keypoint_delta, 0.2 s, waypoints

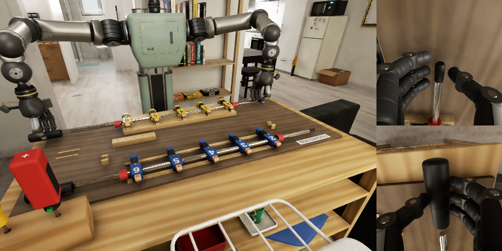R -546 373 646, 3 100 1, -33 0 94, 24, tips 0 -22 144, 23 21 146, 0 20 147, -23 19 146. L 366 374 973, -7 100 -3, 33 0 -94, 25, tips 0 22 145, 23 -20 146, 0 -20 146, -23 -20 146. Base. Camera 424, -1 47 88, 100 2 0

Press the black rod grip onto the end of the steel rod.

R517499506494501513504501486t500538478i500476491m500477490r500480492 L500500500497500508503500492t500495500i500505500m500505500r500505500 B500500500
